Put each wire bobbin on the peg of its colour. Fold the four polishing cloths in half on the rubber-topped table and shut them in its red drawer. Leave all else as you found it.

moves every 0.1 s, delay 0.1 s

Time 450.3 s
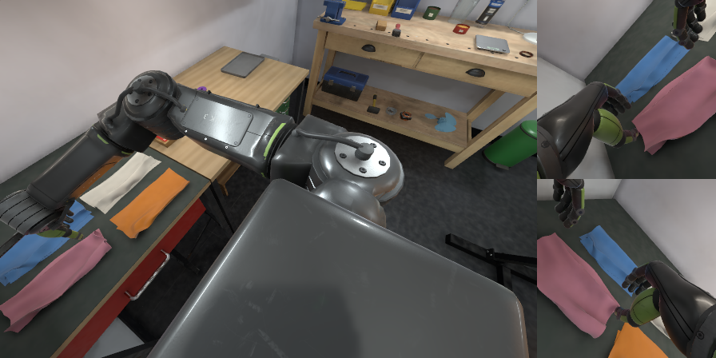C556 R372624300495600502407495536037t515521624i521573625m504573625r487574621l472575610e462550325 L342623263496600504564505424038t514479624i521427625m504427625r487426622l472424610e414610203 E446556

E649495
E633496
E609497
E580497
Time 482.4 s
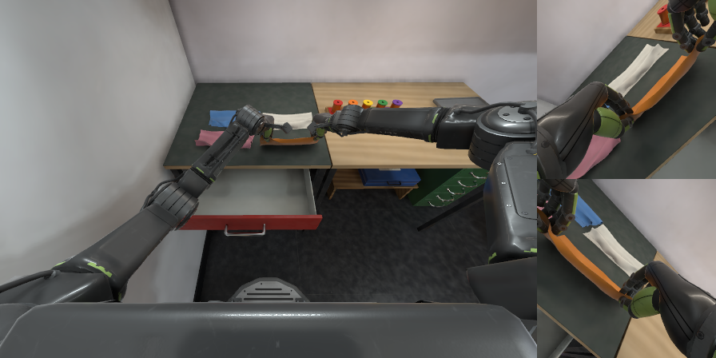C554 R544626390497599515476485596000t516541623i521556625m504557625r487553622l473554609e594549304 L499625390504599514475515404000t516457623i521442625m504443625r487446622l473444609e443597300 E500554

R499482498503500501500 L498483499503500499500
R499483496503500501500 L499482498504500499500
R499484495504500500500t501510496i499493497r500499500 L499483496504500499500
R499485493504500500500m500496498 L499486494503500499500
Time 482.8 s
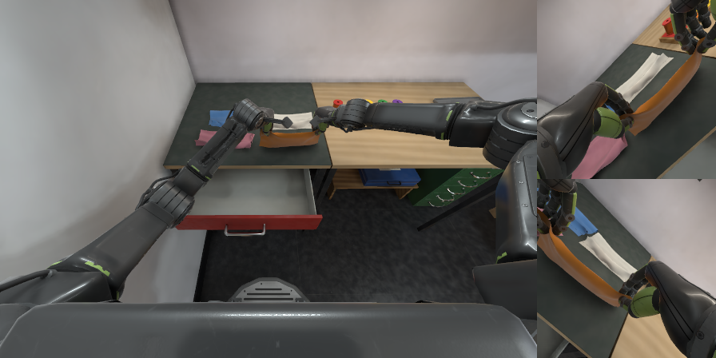C554 R544617390495598520477479595000t516542623i521556625m504557625r487552622l473554609e597546302 L499617390506598520475521406000t516457622i521442625m504443625r487446622l473444609e441596301 E500554

R500486492503500501500 L499486493503500499500
R499486492503500501500 L499486493503500499500
R499487491503500501500m500497499 L499488492503500500500
R499489491503500501500 L499490492503500500500
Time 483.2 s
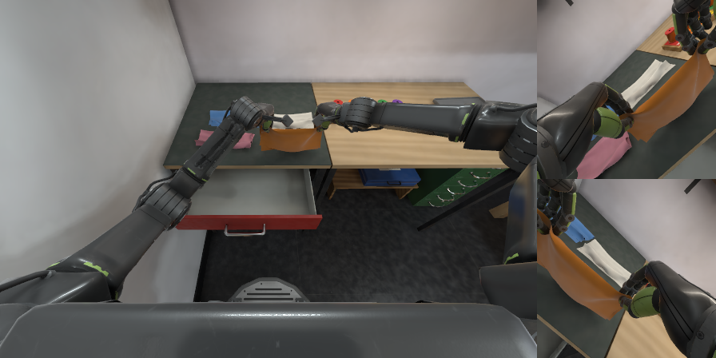C554 R544612387494597525477474594000t516542623i521556625m504556625r487551622l473553609e601545299 L499611388507597525475526407000t516457622i521442625m504443625r487446622l473444609e439597300 E500554

R499492491 L499492491502500499500
R499495490501500500500 L498494491502500499500
R499496491502500500500 L498496491
R498498492t501509497 L499498492
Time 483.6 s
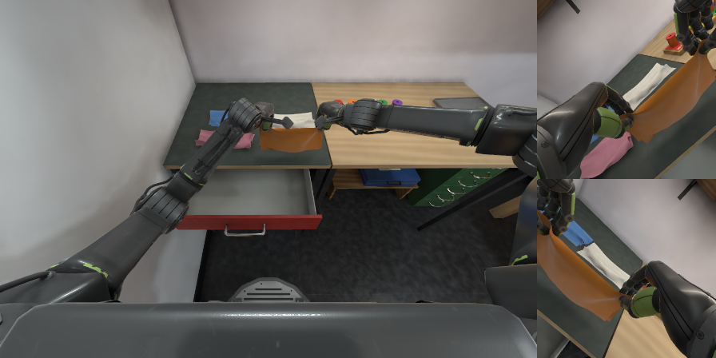C554 R544609384493596528477471593000t516542623i521556625m504556625r487551622l473553609e605545296 L498608384507596528476529408000t516457622i521442625m504443625r487446622l473444609e437598299 E500554

R499499494 L500498495
L500498497501500500500
R499499498
hold
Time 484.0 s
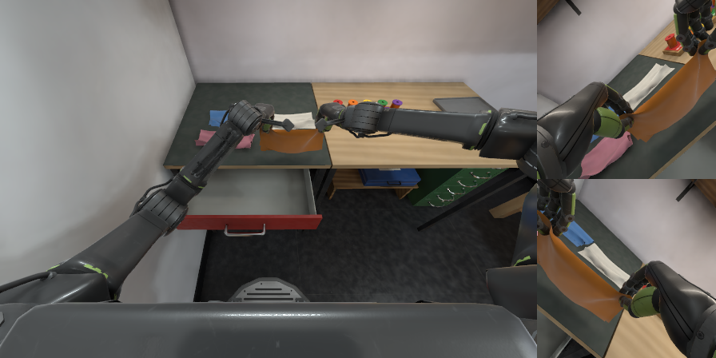C554 R544609382493596529477470593000t516542623i521556625m504556625r487551622l473553609e606546295 L499608383507595529475530408000t516457622i521442625m504443625r487446622l473444609e436599298 E500554

hold
R499498499
hold
hold
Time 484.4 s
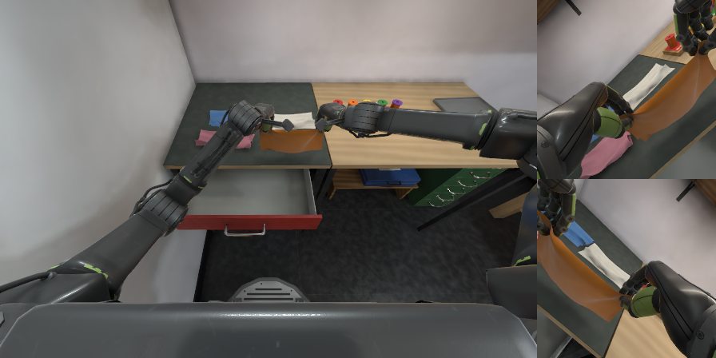C554 R544609382493596529477470593000t515542623i521556625m504556625r487551622l473553609e606546295 L499608383507595529475530408000t516457622i521442625m504443625r487446622l473444609e436599298 E500554

hold
hold
hold
hold
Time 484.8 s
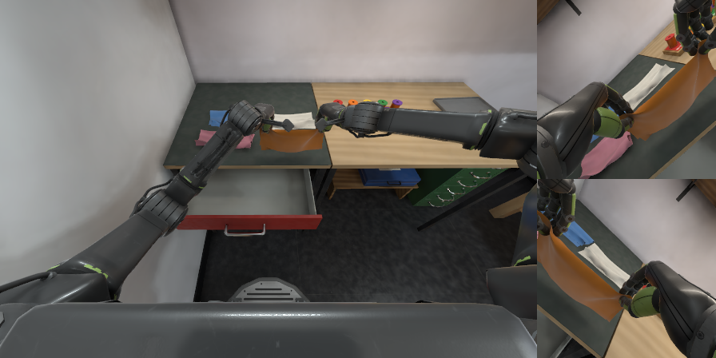C554 R544609382493596529477470593000t515542623i521556625m504556625r487551622l473553609e606545295 L499608383507595529475530408000t516457622i521442625m504443625r487446622l473444609e436599298 E500554

hold
hold
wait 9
Le509505496
Le519512491
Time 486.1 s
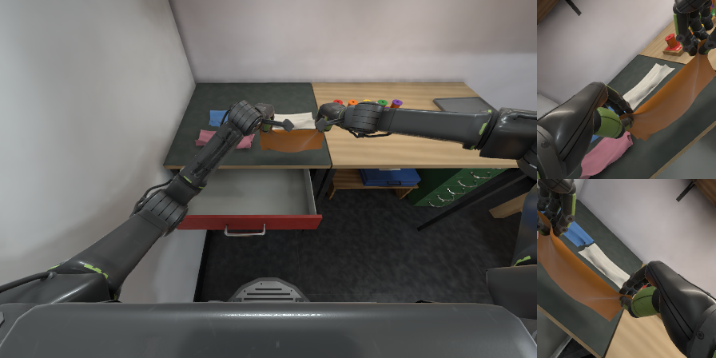C554 R544609382493596529477471593000t515542623i521556625m504556625r487551622l473553609e606546295 L498608383507595529476530408000t516457622i521442625m504443625r487446622l473444609e436599298 E500554

Le525514489
Le527513488
Le528510488
Lt501492497e524507490
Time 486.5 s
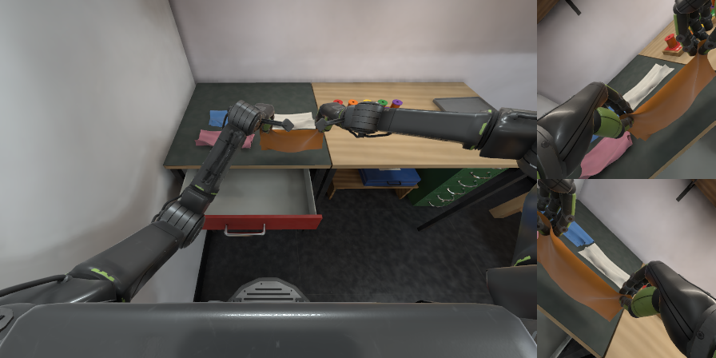C554 R544609382493596529477470593000t515542623i521556625m504556625r487551622l473553609e606545295 L498608383508595529475530408000t516457622i521442625m504443625r487446622l473444609e446605293 E500554

hold
hold
hold
hold
hold
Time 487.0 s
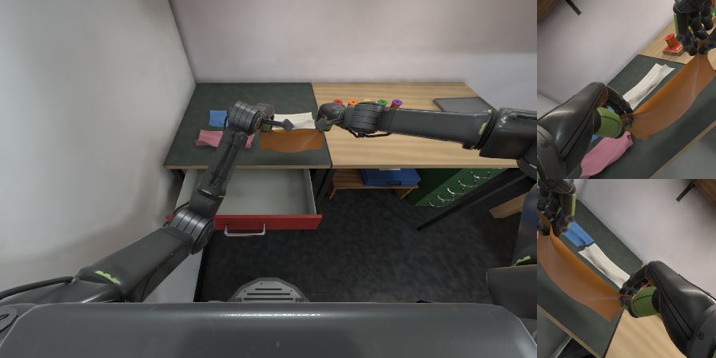C554 R544609382493596529477471593000t515542623i521556625m504556625r487551622l473553609e606545295 L498608383507595529476530408000t516457622i521442625m504443625r487446622l473444609e452607290 E500554

hold
R499499497 L499499497
R498499495499500500500 L498499495499500500500e494499502
R496499490498500500500 L496499490498500500500e487498504
R494499486497500499500 L494499486497500501500e483498504
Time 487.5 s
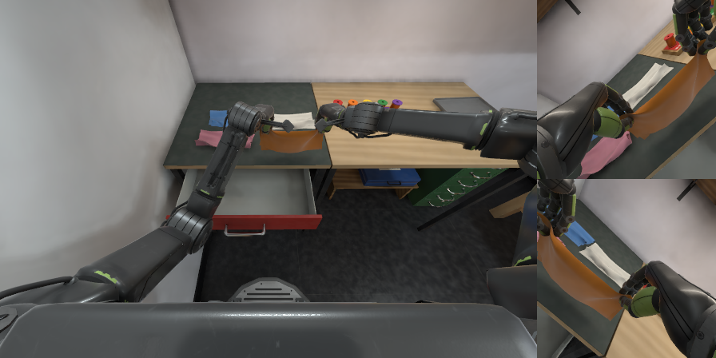C554 R543609381493596528477471593000t515542623i521556625m504556625r487551622l473553609e606545295 L498608381507596528476529407000t516457622i521442625m504443625r487446622l473444609e451607290 E500554

R494500482496500499500e500492500 L494500482495500501500e482498503
R494500480495500499500 L494499481495500501500e482497503
R493500480495500498500 L494499481495501501500e482497503
R493500480495500498500 L493500480495501501500e482496503
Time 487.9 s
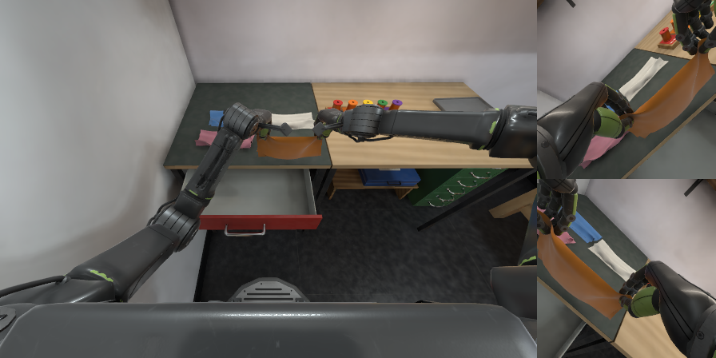C554 R541609373495598521477478595000t515542623i521556625m504556625r487551622l473553609e607543294 L496608374505597522475523406000t516457622i521442625m504443625r487446622l473444609e443607292 E500554

R492501480495500499500 L493501480495500501500e481496503
R492501480496500499500 L492501481495500501500e481495503
R491503480496500499500 L491503480495500501500e480496501
R489505480496500499500 L490505479496500501500e480497498
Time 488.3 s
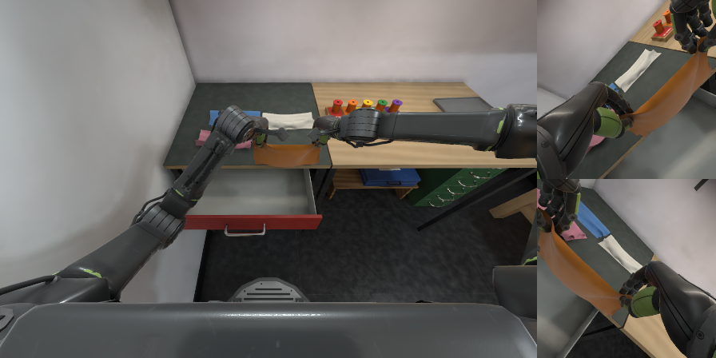C554 R538610364496599515477485596000t515542623i521556625m504556625r487551622l473553609e607541294 L493609365504599515474515405000t516457622i521442625m504443625r487446622l473444609e435605293 E500554

R488507479496500499500 L488507479496500501500e483501495
R487507478496500499500 L487507479496500501500
R487507479496500499500 L488507478495500501500
R488507479496500499500 L489507479496500501500
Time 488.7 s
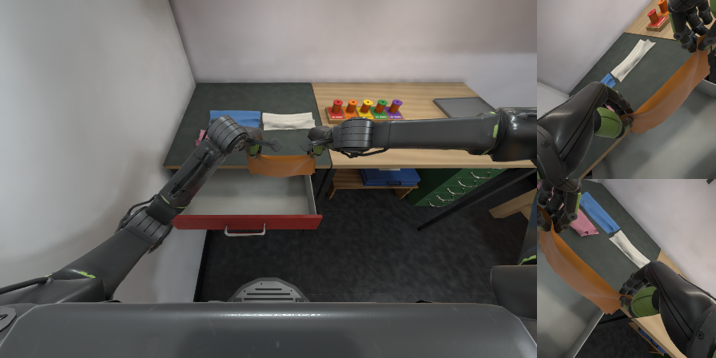C554 R533614355498600509477491597000t515542623i521556625m504556625r487551622l473553609e606541295 L488613356502600509474509404000t516457622i521442625m504443625r487446622l473444609e427606290 E500554

R488508479496499499500 L489508480496500501500
R489509481497499499500 L489508481496500501500
R490510483498500499500 L490509483
R491510484498500499500 L491511484498500500500
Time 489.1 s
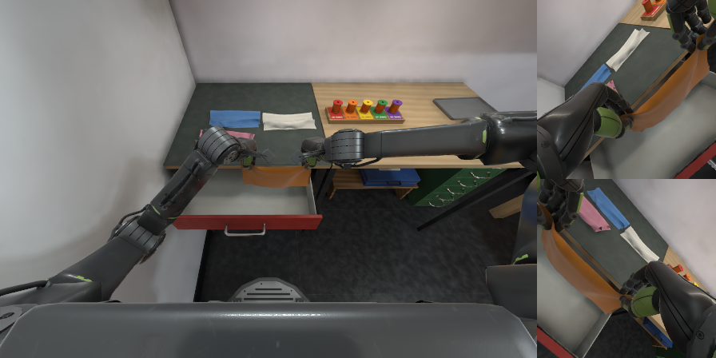C554 R529617348499600504476495597000t515542623i521556625m504556625r487551622l473553609e604543297 L484616348501600504474504403000t516457622i521442625m504443625r487446622l473444609e423609285 E500554

R492511486 L492511486
R492512487499500500500 L492511487499500501500
R492512487499500500500 L493512486499500501500
R493511487499500500500 L493512487
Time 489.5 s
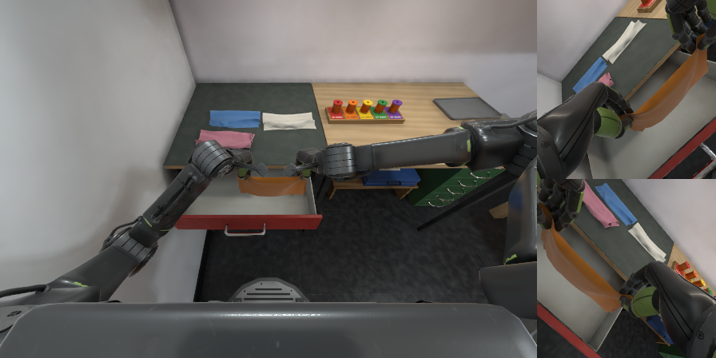C554 R525623341500600502476498597000t515542623i521556625m504556625r487551622l473553609e602546299 L480622341500600502474502403000t516457622i521442625m504443625r487446622l473444609e418611279 E500554

R493512487499500500500 L493512487499500500500
R494511488 L494512488
R496511490499500499500 L496511490499500500500
R497512492 L497511492
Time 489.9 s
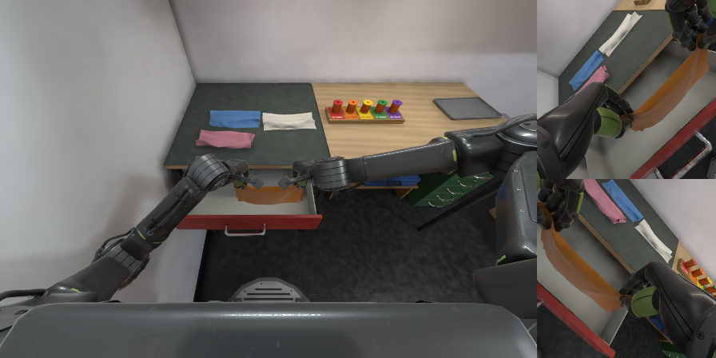C554 R523629336500600501476499597000t515542623i521556625m504556625r487551622l473553609e600551301 L477628336500600500475500403000t516457622i521442625m504443625r487446622l473444609e415614273 E500554

R498512493 L498512493
R499511493 L499512493
R499512493 L499511493
R499512493 L499511493
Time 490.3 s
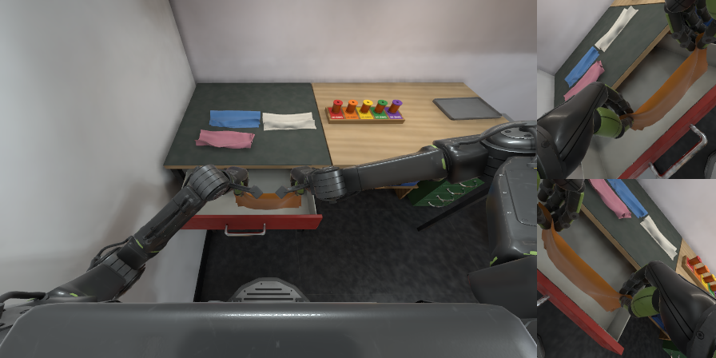C554 R522634333500600500476500597000t515542623i521556625m504556625r487551622l473553609e598555302 L476634333500600500474500403000t516457622i521442625m504443625r487446622l473444609e413615269 E500554

R499511494 L499511494
R499510495 L499511495
R499510496 L499510496
R500508497 L499508497
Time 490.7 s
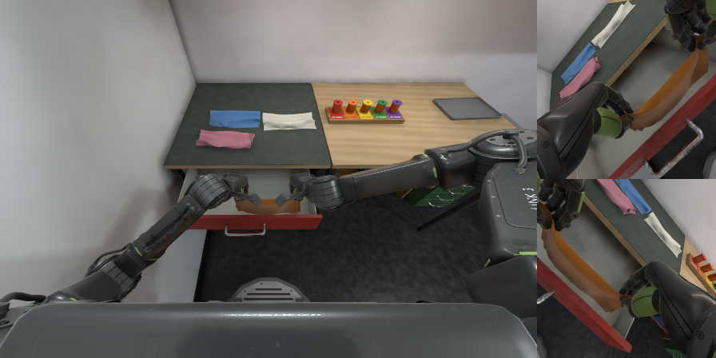C554 R522640331500600500476500597000t515542623i521556625m504556625r487551622l473553609e598559302 L476639331500600500475500403000t516457622i521442625m504443625r487446622l473444609e412616265 E500554

R500507497 L500506497
R500505498e498502501 L500505497
R500503499e498500501 L500503499
R500501499e499499501 L500501499
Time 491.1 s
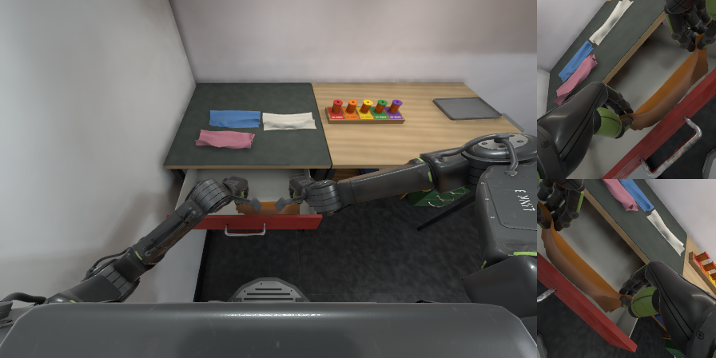C554 R522643330500600500476500597000t515542623i521556625m504556625r487551622l473553609e597561302 L476642331500600500475500403000t516457622i521442625m504443625r487446622l473444609e411617263 E500554

L500500499
hold
hold
hold
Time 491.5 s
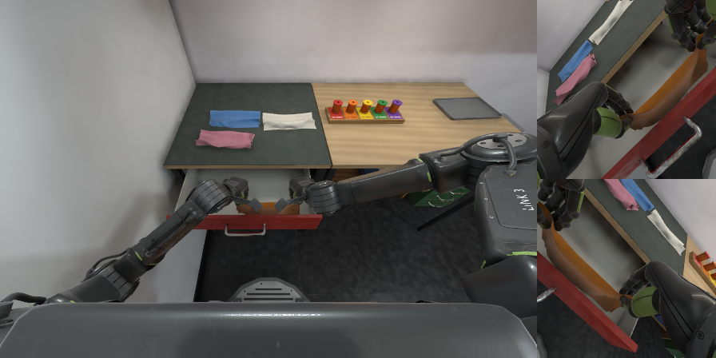C554 R522643330500600500476500597000t515542623i521556625m504556625r487551622l473553609e597561302 L476642331500600500474500403000t516457622i521442625m504443625r487446622l473444609e411617262 E500554

hold
hold
R500499500 L500499500
R501499500 L501499500
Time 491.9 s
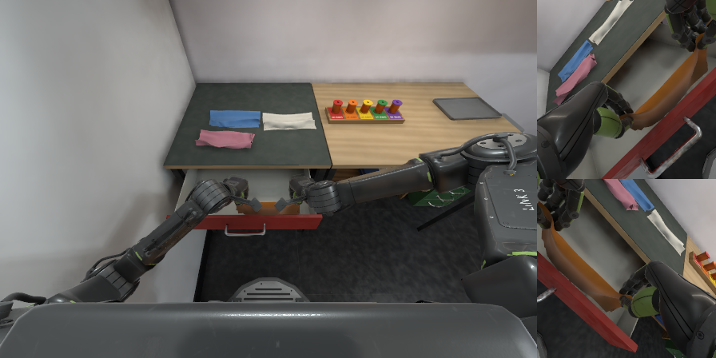C554 R522643330500600500476500597000t515542623i521556625m504556625r487551622l473553609e597561302 L476642331500600500475500403000t516457622i521442625m504443625r487446622l473444609e411617262 E500554

hold
hold
hold
hold
hold
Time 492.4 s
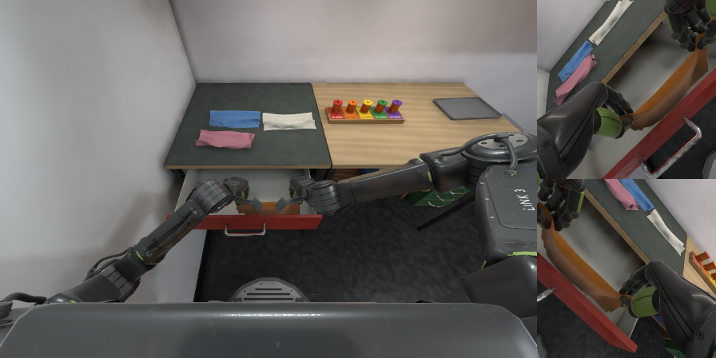C554 R522643330500600500476500597000t515542623i521556625m504556625r487551622l473553609e597561302 L476642331500600500475500403000t516457622i521442625m504443625r487446622l473444609e411617263 E500554

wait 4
R500500499
R500501500 L500500499
R500502500 L500502500
R500505501 L500506502
R499508503 L500509503
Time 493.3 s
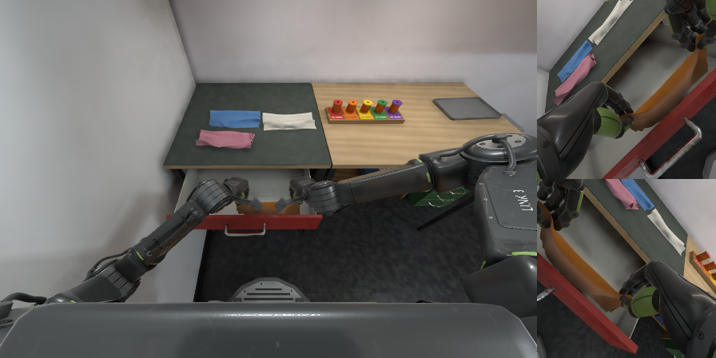C554 R522644331500600500476500597000t515542623i521556625m504556625r487551622l473553609e597561302 L476643331500600500475500403000t516457622i521442625m504443625r487446622l473444609e411617263 E500554

R499511505 L500511504
R500513506 L499513506
R500514507 L500514507
R500514508 L500514508
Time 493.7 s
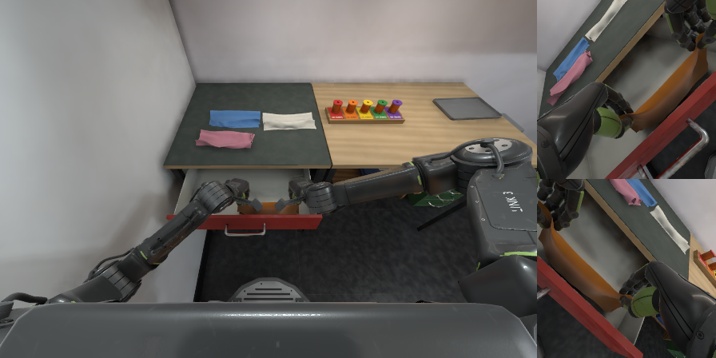C554 R522649333500600500476500597000t515542623i521556625m504556625r487551622l473553609e595564302 L476648333500600500474500403000t516457622i521442625m504443625r487446622l473444609e412618262 E500554

R501514510 L500514509
R500514510 L500514510501500500500
R500513509501500500500 L500513510e502499504
R500512509 L500512509e501498505
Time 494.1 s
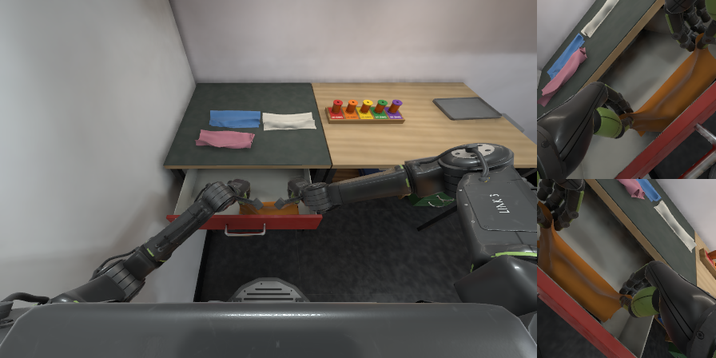C554 R522657338500600500476500597000t515542623i521556625m504556625r487551622l473553609e593568303 L476656338500600500474500403000t516457622i521442625m504443625r487446622l473444609e414618263 E500554

R500511509501500501500 L500511509501500500500
R500510509 L500510509
R500509509501500500500 L500509509502500499500
R500509509502500500500 L500509509
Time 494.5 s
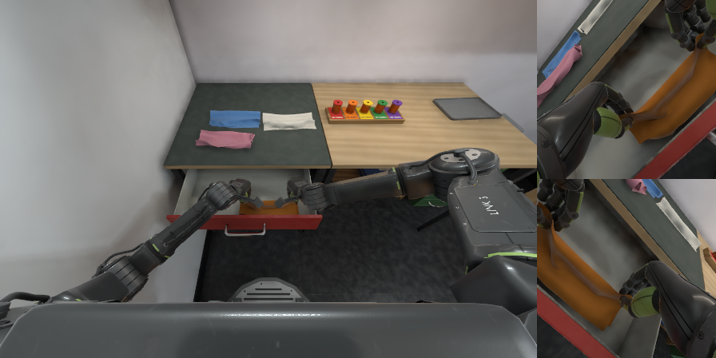C554 R522662342500600501476499597000t515542623i521556625m504556625r487551622l473553609e591571303 L476661342500600501474500403000t516457622i521442625m504443625r487446622l473444609e415618265 E500554

R500508509 L499509508
R500507508 L500507508501500500500
R500506508501500500500e499510497 L500506508502500500500
R502505508e502515493 L500506507
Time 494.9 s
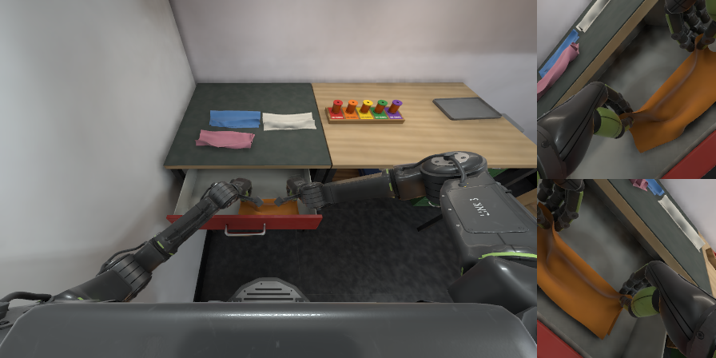C554 R522666346500600503476498597000t515542623i521556625m504556625r487551622l473553609e589573303 L477665347501600503474503403000t516457622i521442625m504443625r487446622l473444609e416618266 E500554

R503503504501501500500 L500506506502500500500
L500505506
hold
hold
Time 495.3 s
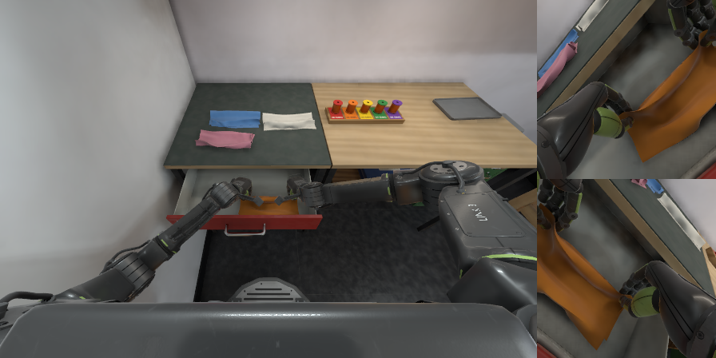C554 R522668348500600503477497597000t515542623i521556625m504556625r487551622l473553609e589578301 L476668350501600505474505404000t516457622i521442625m504443625r487446622l473444609e418618267 E500554

L500499499
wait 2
R499500500
R499500501 L500500500499500500500
R499501502498499500500 L500501501498500500500
